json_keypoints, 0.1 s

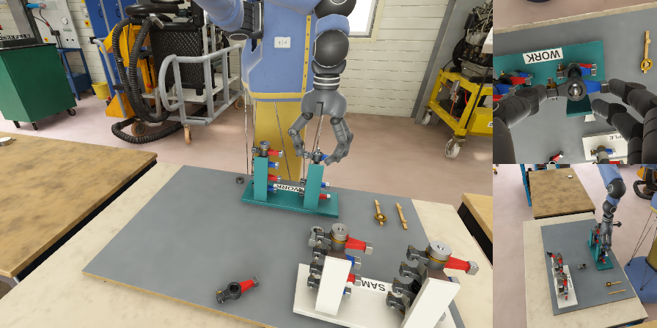R 726 -19 192, 1 1 -100, 48 88 2, 68, tips 0 -47 176, 15 52 178, -15 34 176. Base. Camera 1341 -215 525, -86 0 -51, 1 100 -1
{"arm": {"points": [725.5, -21.0, 311.6, 705.1, -57.9, 190.9, 747.4, 19.3, 192.3], "thumb": [0.0, -47.5, 176.5], "index": [15.2, 52.3, 178.3], "middle": [-15.2, 33.8, 176.3]}, "base": [0.0, 0.0, 0.000]}

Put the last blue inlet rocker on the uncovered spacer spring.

{"arm": {"points": [725.3, -21.4, 284.9, 709.2, -51.9, 164.3, 743.7, 13.0, 165.6], "thumb": [0.0, -34.1, 174.6], "index": [15.2, 31.6, 176.1], "middle": [-15.2, 34.0, 176.4]}, "base": [0.0, -0.1, 0.000]}
